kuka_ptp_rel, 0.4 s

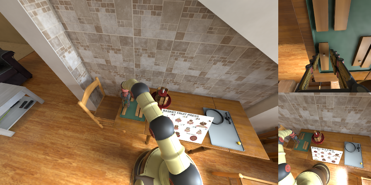R joints -32 65 10 60 12 59 -150, 598 405 774, -29 3 -96, -11 -99 0, 42. Torso joints 265. Base. Camera 56 205 1748, 61 5 -79, 9 -100 0

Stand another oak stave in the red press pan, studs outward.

PTP_REL {A1 0.00, A2 -0.04, A3 0.19, A4 0.15, A5 -0.07, A6 -0.48, A7 -0.02}
